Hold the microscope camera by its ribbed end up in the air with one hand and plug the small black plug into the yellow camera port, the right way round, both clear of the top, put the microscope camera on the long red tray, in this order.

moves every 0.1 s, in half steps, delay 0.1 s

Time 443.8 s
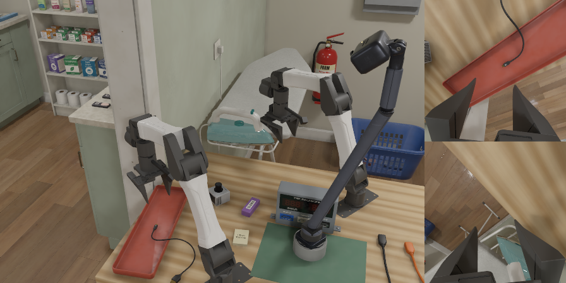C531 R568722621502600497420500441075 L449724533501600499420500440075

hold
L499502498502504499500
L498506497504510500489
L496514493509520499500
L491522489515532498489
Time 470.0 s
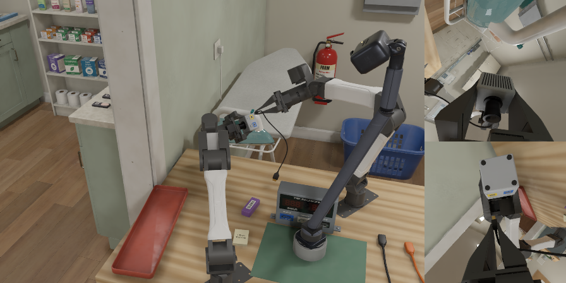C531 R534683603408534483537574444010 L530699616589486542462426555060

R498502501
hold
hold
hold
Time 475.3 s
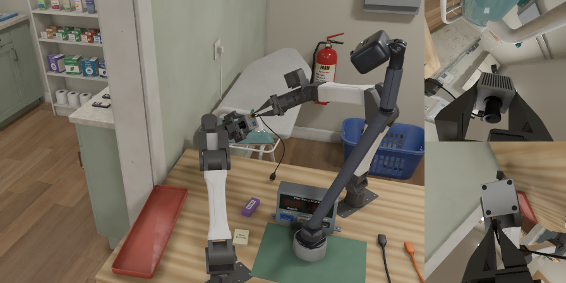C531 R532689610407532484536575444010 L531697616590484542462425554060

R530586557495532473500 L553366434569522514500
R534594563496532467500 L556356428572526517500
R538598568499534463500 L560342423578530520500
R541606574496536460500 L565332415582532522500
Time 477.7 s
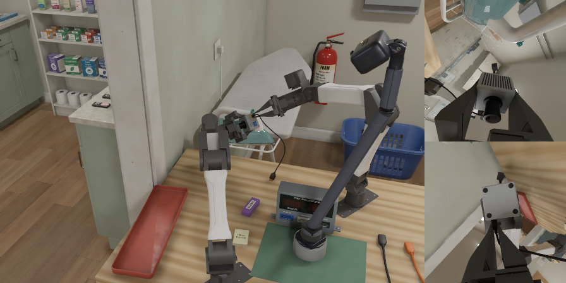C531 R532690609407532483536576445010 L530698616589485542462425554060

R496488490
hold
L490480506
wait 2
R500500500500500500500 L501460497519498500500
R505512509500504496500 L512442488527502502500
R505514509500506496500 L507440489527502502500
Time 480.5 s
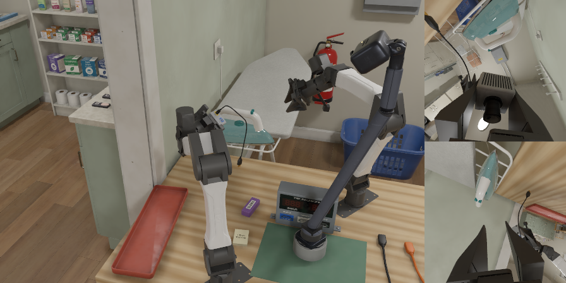C531 R564687621419554522502541409040 L493687593557505582434443549060

R502496499500502500500 L421502403482464509500
L418502417482466509500
L411498433480466510500
L400494437476464510500
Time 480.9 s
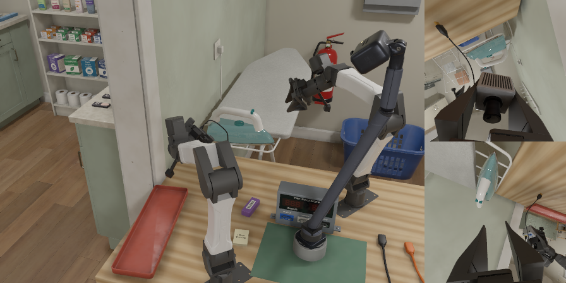C531 R564686621419554522502540408040 L477695573534526590423453543060

R503496501 L392488432474464511500
L393480422471466511500
L403476414471470511500
L419474407470474509500
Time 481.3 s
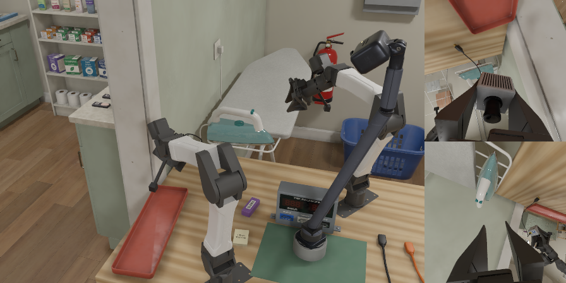C531 R564686621419554522502540408040 L458702557511552585414462534060

L432478406471476506500
L445488400469478503500
L452502396467480499500
L460524400465484496500
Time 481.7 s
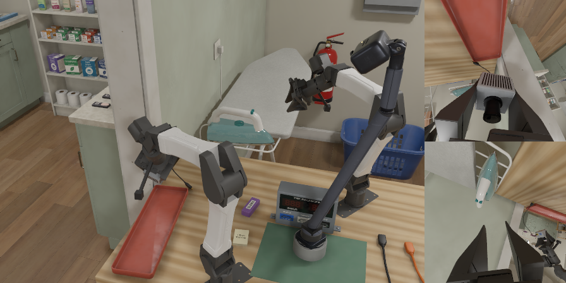C531 R564686621419554522502540408040 L445703536497573568409470528060

L462546408462486495500
L466568411462486495500
L470578413464488494500
L479582417464492492500
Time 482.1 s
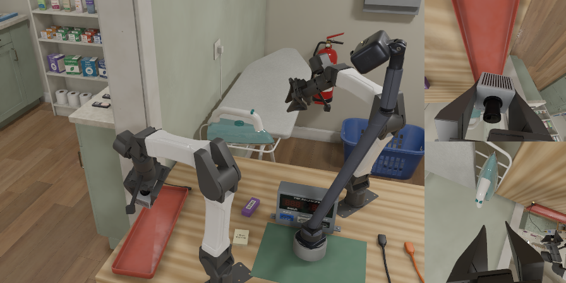C531 R564686621419554522502540408040 L438714515495590542404483524060

L485578427468494489500
L493566448476496491500
L497552469485498495500
L497536488
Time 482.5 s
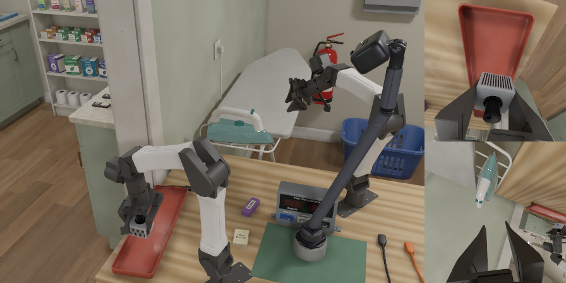C531 R564686621419554522502540408040 L436730499501598520402497522060

L497524499
L497510502
L496502500
hold
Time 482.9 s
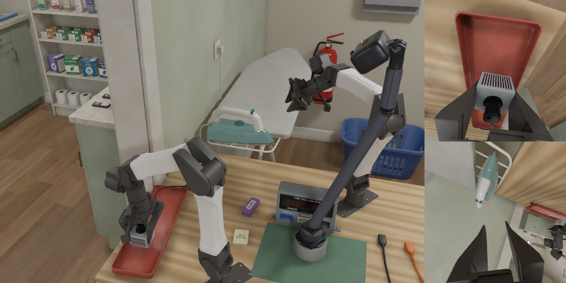C531 R564686621419554522502540408040 L436737498502599517402498521060

hold
L503500493496498500500
L509504488490498499500
L510510486490498499500
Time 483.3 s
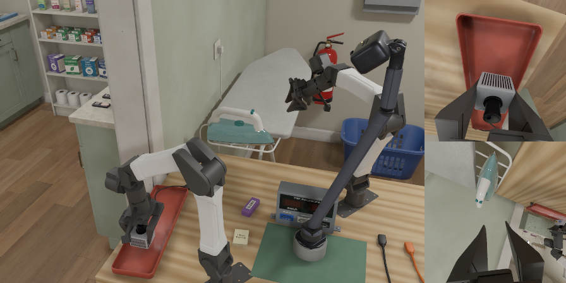C531 R564686621419554522502540408040 L437737497502599515402499521060

L508514490493500500500
L507518493494500499500
L505520497
L502518499
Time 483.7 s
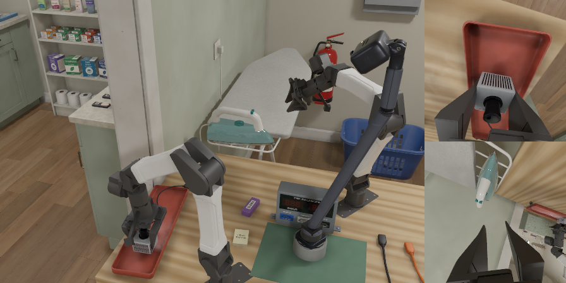C531 R564686621419554522502540408040 L439741495504599510402502521060

L500516500
L498510501
hold
L497506499
hold
L498506501500500500500
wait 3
L498506501500500500515
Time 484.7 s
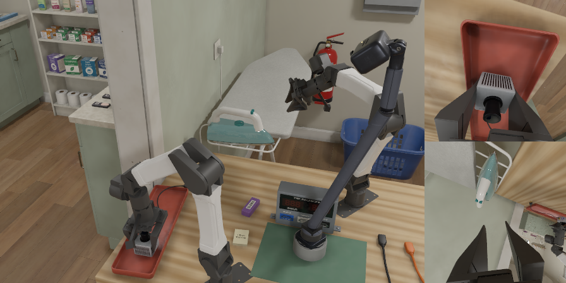C531 R564686621419554522502540408040 L439743495504599510402502520060

hold
L500504500
L502498499
L502490499
